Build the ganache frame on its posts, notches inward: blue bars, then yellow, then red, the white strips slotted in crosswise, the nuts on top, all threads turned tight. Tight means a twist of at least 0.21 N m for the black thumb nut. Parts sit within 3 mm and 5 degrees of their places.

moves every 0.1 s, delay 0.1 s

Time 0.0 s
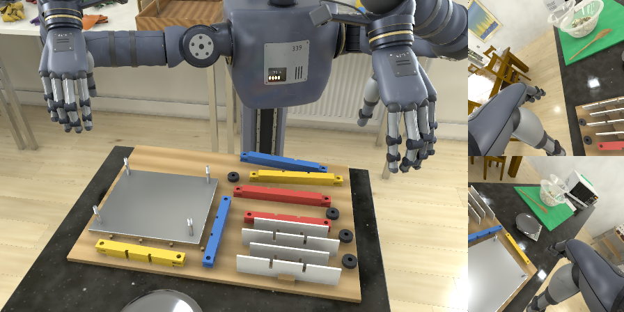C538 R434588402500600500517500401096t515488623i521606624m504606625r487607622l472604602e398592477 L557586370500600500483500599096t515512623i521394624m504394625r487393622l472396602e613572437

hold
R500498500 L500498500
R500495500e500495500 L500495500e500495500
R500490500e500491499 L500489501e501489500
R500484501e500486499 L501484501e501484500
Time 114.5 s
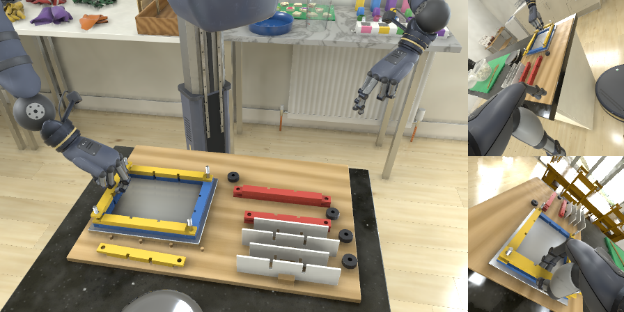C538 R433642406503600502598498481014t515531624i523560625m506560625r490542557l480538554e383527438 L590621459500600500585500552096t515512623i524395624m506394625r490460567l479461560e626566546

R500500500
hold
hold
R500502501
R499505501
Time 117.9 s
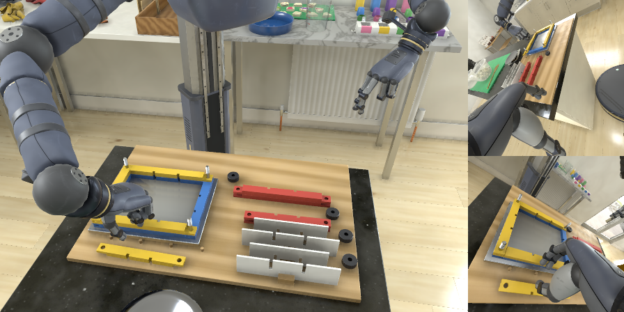C538 R451640371500600500538500592027t515525624i524568626m507567625r490540566l479539560e415571412 L590621459500600500585500552096t515512623i524395624m506394625r490460567l479461560e626566546

R506504489499486500500
R502503495499493500500
hold
hold
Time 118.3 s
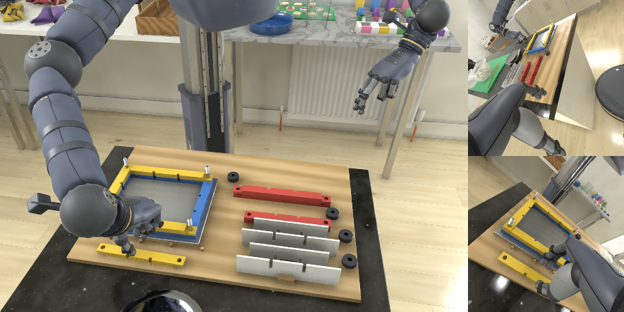C538 R454641367500600500521500598027t515525624i524568626m507567625r490540566l479539560e421572409 L590621459500600500585500552096t515512623i524395624m506394625r490460567l479461560e626566546

R501500500
hold
R500502500
R500505500
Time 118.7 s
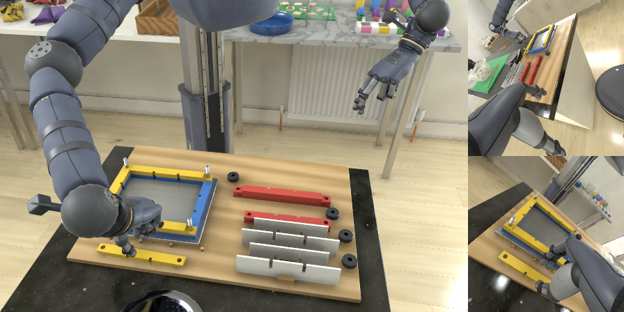C538 R454642367500600500520500598027t515525624i524568626m507567625r490540566l479539560e421572409 L590621459500600500585500552096t515512623i524395624m506394625r490460567l479461560e626566546

R500509500
R500514500
R500516500500500501500
R500516501
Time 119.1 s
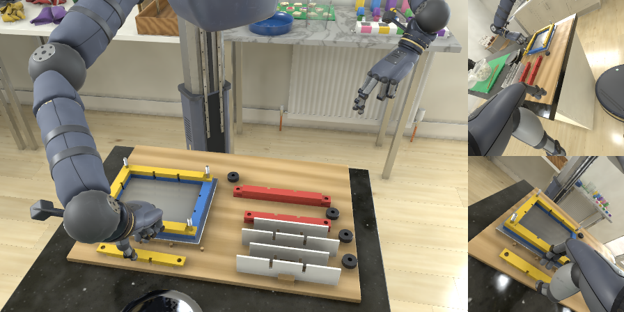C538 R454646367500600500520500598027t515525624i524568626m507567625r490540566l479539560e424575409 L590621459500600500585500552096t515512623i524395624m506394625r490460567l479461560e626566546

R501512501
R500508500
R500504500
hold
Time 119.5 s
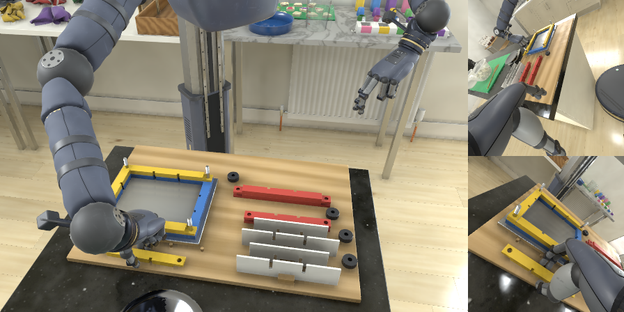C538 R454651367499600500520500598027t515525624i524568626m507567625r490540566l479539560e426576409 L590621459500600500585500552096t515512623i524395624m506394625r490460567l479461560e626566546

hold
Rt500504500i500495500m500496500
hold
Ri500494499m500496500
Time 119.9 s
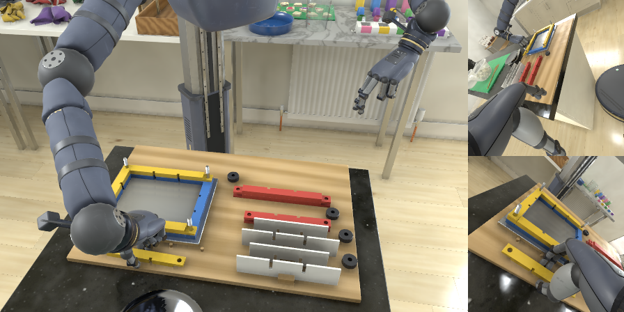C538 R454651367499600500520500598022t515528624i524565626m507565625r490540566l479539560e426576409 L590621459500600500585500552096t515512623i524395624m506394625r490460567l479461560e626566546

Rt500503500i500493499m500495500
Rt500503500
Rt500499500i500501500m500495500
Rt501505499i499498499m499498499
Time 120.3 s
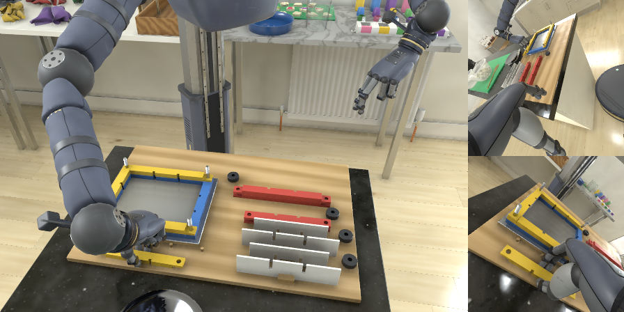C538 R454651367499600500520500598017t515528624i524561625m507561626r490540566l479539560e426576409 L590621459500600500585500552096t515512623i524395624m506394625r490460567l479461560e626566546

Rt502517495i498493498m499494497r500500498l500500498
Rt503527490i498488496m499490494r500500497l501500497
Rt503527489i498487495m499488494
R500499500t503527490i498486495m499487494r500500497l501501497
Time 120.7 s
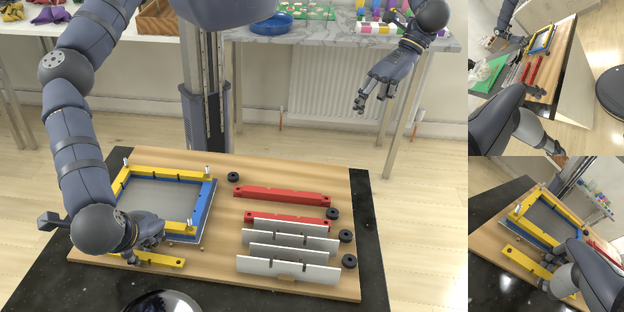C538 R454651367499600500520500598014t515531623i523561625m506561625r490540563l479539557e426576409 L590621459500600500585500552096t515512623i524395624m506394625r490460567l479461560e626566546

R500496500t503526490r500500497
R500489500l500500498
R500481500r500500497l500500498
R500478500
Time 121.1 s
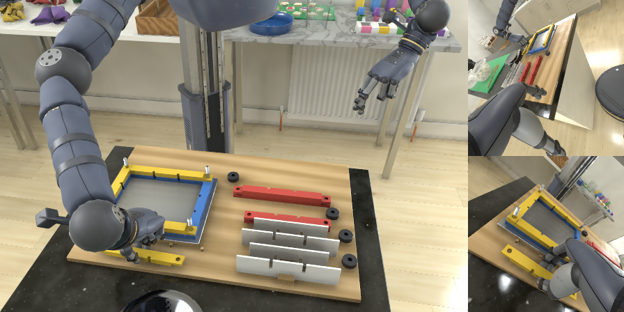C538 R454647367499600500520500598014t515531624i523561625m506560625r490540560l479540555e424574409 L590621459500600500585500552096t515512623i524395624m506394625r490460567l479461560e626566546

R500480500r500501497l500501498
R500487500
hold
R500499501t502526490r499501499l500501498
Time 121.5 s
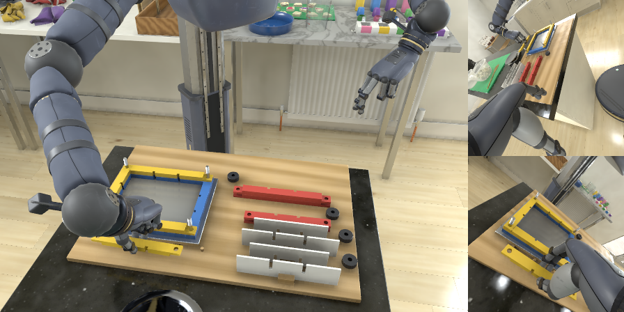C538 R454641367499600500520500598014t515531624i523561625m506560625r491541557l479541553e421572409 L590621459500600500585500552096t515512623i524395624m506394625r490460567l479461560e626566546

hold
hold
R500500500t503526490r500501499l501498502
hold
hold
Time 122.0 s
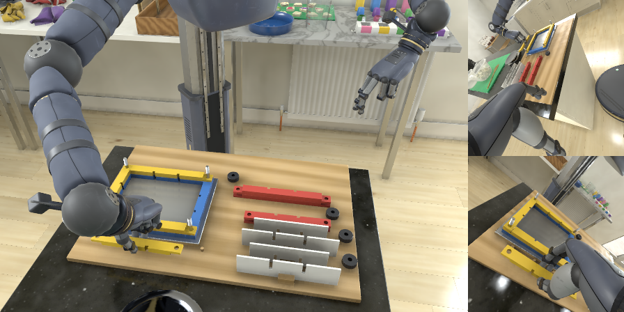C538 R454641367499600500520500598014t514531624i523560625m506561625r490542557l479540552e421572409 L590621459500600500585500552096t515512623i524395624m506394625r490460567l479461560e626566546

Rl502498502
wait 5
R500494500
R500488501500501500500
R502481503500504500500
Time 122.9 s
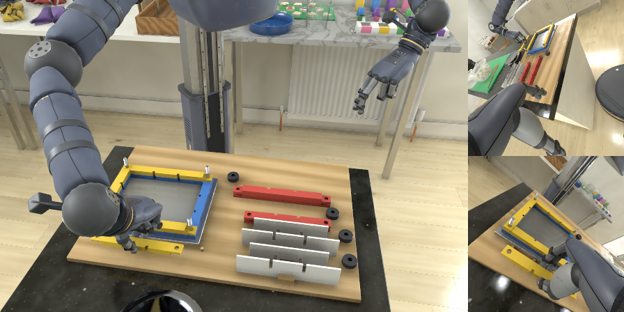C538 R454640367499600500520500598014t514531624i523560625m506561625r490542557l480538554e420571409 L590621459500600500585500552096t515512623i524395624m506394625r490460567l479461560e626566546

R506478507501510500500
R512479514501519500500
R516484520500527500500
R521491526500536500500
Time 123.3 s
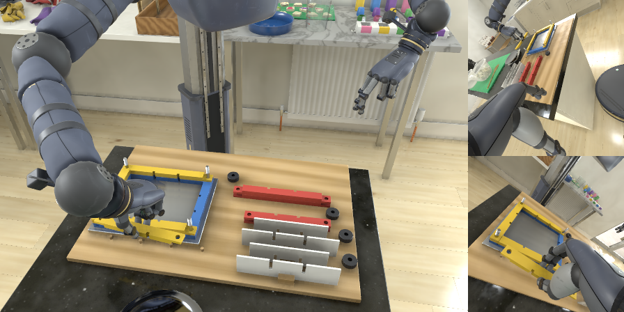C538 R458631371499600500540500592014t514531624i523560625m506561625r490542556l480538554e411568412 L590621459500600500585500552096t515512623i524395624m506394625r490460567l479461560e626566546

R525496531501542499500
R527498533501545499500
R528499533501545499500
R527501532501544499500
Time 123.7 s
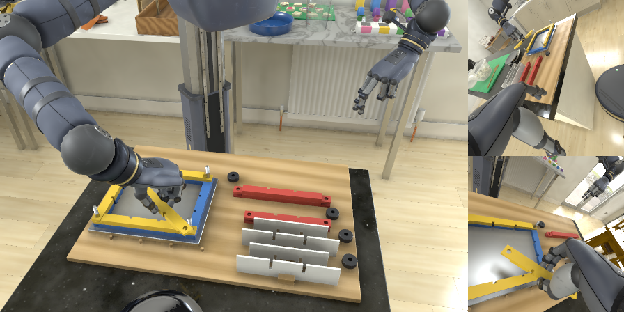C538 R468630383499600501585500553014t514531624i523560625m506561625r490542556l480538554e396559422 L590621459500600500585500552096t515512623i524395624m506394625r490460567l479461560e626566546

R526502530500542499500
R523504526500537498500
R519507522500530498500
R512509515500520498500
